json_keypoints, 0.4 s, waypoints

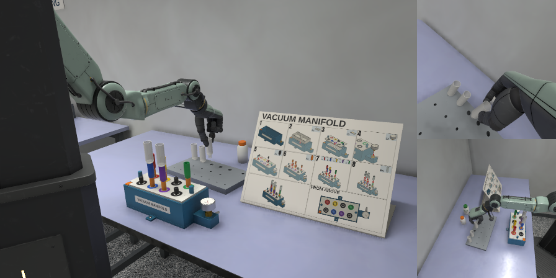R 471 -586 127, 4 -6 -100, 57 -82 7, 7, tips 19 37 148, 22 75 150, 8 53 76, -13 51 68. Base. Camera -722 -107 545, 88 -35 -31, -39 -92 -6
{"arm": {"points": [466.3, -578.9, 247.0, 462.8, -574.7, 126.4, 478.3, -597.2, 128.3], "thumb": [19.5, 37.2, 148.1], "index": [21.7, 74.7, 149.8], "middle": [8.5, 52.9, 76.4], "ring": [-13.4, 50.5, 67.7]}, "base": [0.0, 0.0, 0.000]}

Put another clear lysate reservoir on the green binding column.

{"arm": {"points": [407.1, -538.3, 288.3, 405.4, -536.7, 167.9, 416.8, -553.1, 169.2], "thumb": [22.5, 53.2, 143.1], "index": [23.8, 59.5, 144.6], "middle": [8.5, 52.9, 76.3], "ring": [-13.3, 50.6, 67.6]}, "base": [0.1, 0.0, 0.000]}
